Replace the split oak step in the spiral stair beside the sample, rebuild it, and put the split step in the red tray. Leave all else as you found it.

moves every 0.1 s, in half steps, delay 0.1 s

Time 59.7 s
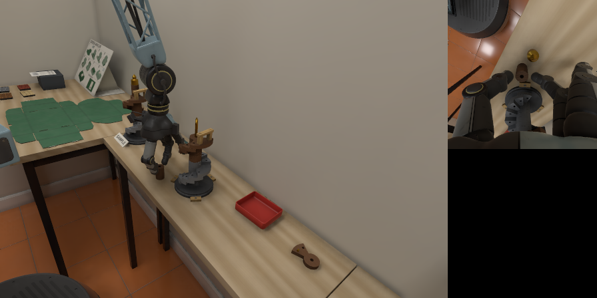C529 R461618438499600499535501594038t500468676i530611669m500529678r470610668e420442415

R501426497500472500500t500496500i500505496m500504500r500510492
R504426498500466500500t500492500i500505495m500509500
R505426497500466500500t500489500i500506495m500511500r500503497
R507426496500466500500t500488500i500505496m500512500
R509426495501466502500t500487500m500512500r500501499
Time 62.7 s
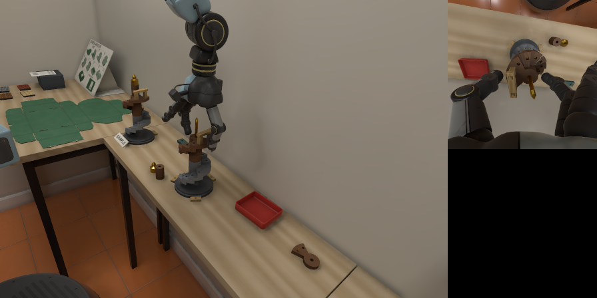C529 R492586427498600503430497571079t500448676i530623659m500550678r470625657e419435389

Rt500505500m500495500
R500500500t500505500m500495500
Rt500505500m500495500
Rt500505500m500495500
Rt500501500m500497500
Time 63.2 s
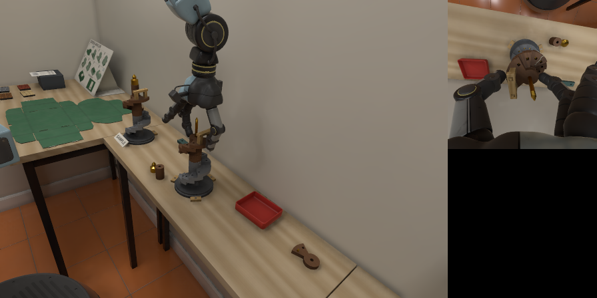C529 R492587427498600503430497571067t500454676i530622659m500544678r470625657e419435389

Rt500505499i500500499m500492498r500497503
Rt500509498i500496503m500486497r500493506
Rt500510498i500493506m500484497r500493506
Rt500511498i500493505m500484497r500492506
R500498500i500495504r500492506
R500488500i500495503r500492506
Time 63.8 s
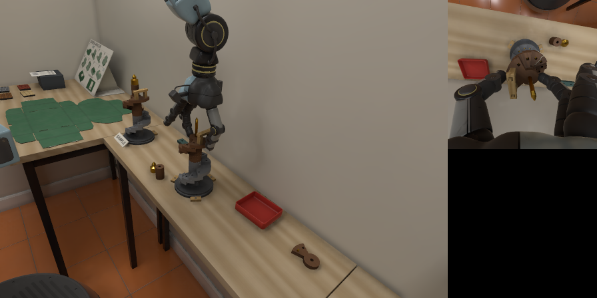C529 R492587427498600503430497571063t500456676i530614666m500542678r470618663e419435389

R500472500i500494504r500492505
R499450498r500492505
R499432498i500495503r500492505
R498422501r500492505
R498422501498502501500r500492504
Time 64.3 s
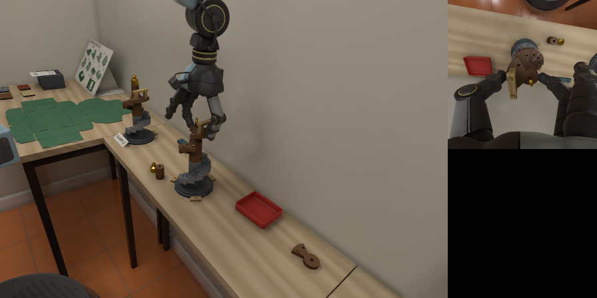C529 R492577427498600503430497572063t500456676i530606671m500542678r470606671e413432388

R492428507498510501500i500497501
R483438514499520498500
R468466529499524498500i500497502r500496501
R451500540500526500500i500495502
R443534549500530500500
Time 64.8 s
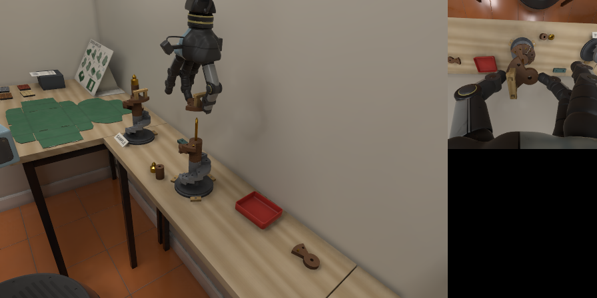C529 R490560429500600502438498578063t500456676i530601673m500542678r470597675e401426387

R439552551499534498500i500498501
R439564551499536498500i500497501
R441570550499536498500
R444572549500534500500
R446572548500534500500
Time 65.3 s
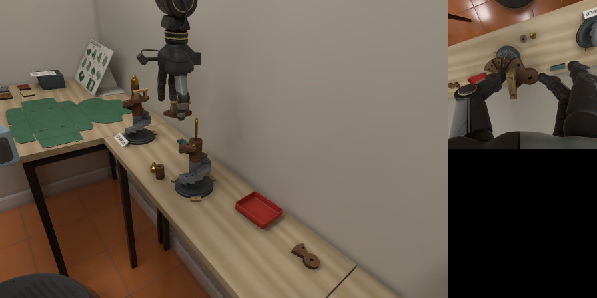C529 R473574444501600501468500595063t500456676i530595676m500542678r470594676e399427395

R446574548499534498500
R446576548499536498500
R447578545499536498500
R451578543499534498500
R450580541500534500500
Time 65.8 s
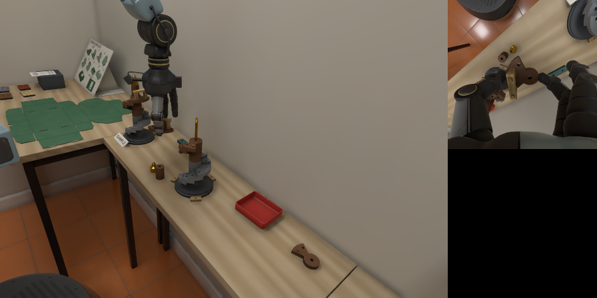C529 R458595456502600499501501600063t500456676i530594676m500542678r470594676e404432411

R453582539500536500500e508540585
R463584532500534500500
R471586527499530498500
R485576515499520498500
R494562506
